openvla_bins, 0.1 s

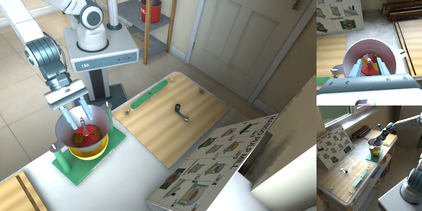R -241 49 641, 34 87 36, -72 49 -50, 44. Base. Camera 724, 9 -64 -76

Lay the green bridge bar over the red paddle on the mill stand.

130 115 123 128 124 123 102 128 128 128
